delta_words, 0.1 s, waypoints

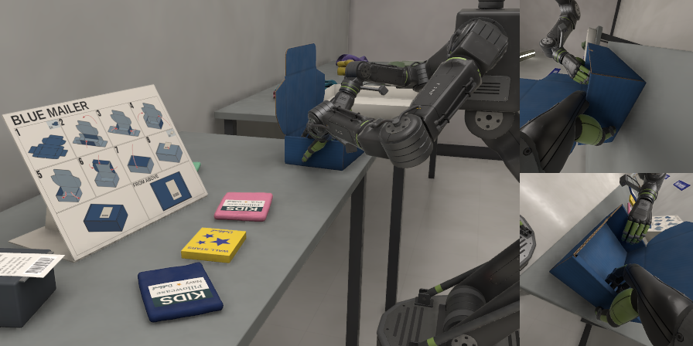R 238 432 1783, -22 96 17, -45 6 -89, 43, tips 15 22 124, 21 84 125, 3 78 125, -13 71 121, -28 73 109. L 128 435 1558, -47 78 41, -50 14 -85, 5, tips 18 -37 125, 22 -56 122, 4 -57 122, -13 -65 121, -27 -67 109. Base. Camera 466, 0 30 95, 100 1 0

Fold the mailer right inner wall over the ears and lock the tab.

R right 1 down 5 tipnear 1 tipright 3 close 2t500503500i500500500m500500500r500502500l500497500 L right 1 down 6 away 1 tipleft 1 close 5t498479491i499509496m501510494r500500500l500500500 B500500500
